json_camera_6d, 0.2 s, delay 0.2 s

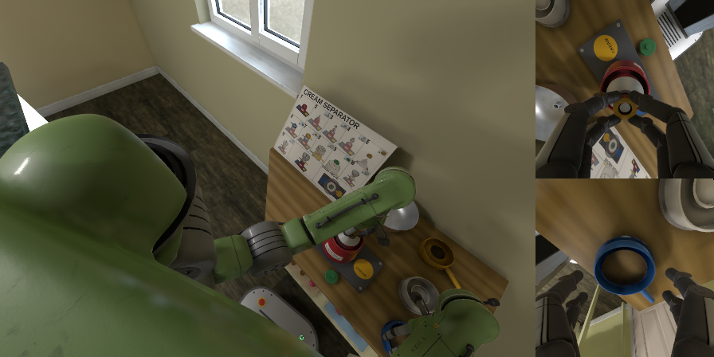R 407 465 604, 1 75 67, 100 -5 3, 115, tips 18 -66 146, 18 65 147, -18 65 147, -18 -65 147. L 271 160 671, 0 56 83, -99 13 -9, 9, tips 19 12 145, 18 -12 145, -18 -12 145, -18 13 145. Base. Camera 1586, 0 -56 -83
{"right": {"position": [0.407, 0.465, 0.604], "rotation": [-0.058, -0.665, 0.745, 0.998, -0.050, 0.034], "gripper": 0.115, "thumb": [0.018, -0.066, 0.146], "index": [0.018, 0.065, 0.147], "middle": [-0.018, 0.065, 0.147], "ring": [-0.018, -0.065, 0.147]}, "left": {"position": [0.271, 0.160, 0.671], "rotation": [0.155, 0.818, -0.553, -0.988, 0.128, -0.086], "gripper": 0.009, "thumb": [0.019, 0.012, 0.145], "index": [0.018, -0.012, 0.145], "middle": [-0.018, -0.012, 0.145], "ring": [-0.018, 0.013, 0.145]}, "base": [0.000, 0.000, 0.000]}

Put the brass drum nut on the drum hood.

{"right": {"position": [0.407, 0.465, 0.604], "rotation": [-0.058, -0.665, 0.745, 0.998, -0.049, 0.034], "gripper": 0.115, "thumb": [0.018, -0.065, 0.146], "index": [0.018, 0.066, 0.147], "middle": [-0.018, 0.066, 0.147], "ring": [-0.018, -0.066, 0.147]}, "left": {"position": [0.272, 0.160, 0.672], "rotation": [-0.700, 0.591, -0.402, -0.714, -0.578, 0.394], "gripper": 0.000, "thumb": [0.018, 0.000, 0.139], "index": [0.018, 0.008, 0.135], "middle": [-0.018, 0.007, 0.135], "ring": [-0.018, -0.007, 0.135]}, "base": [0.000, 0.000, 0.000]}
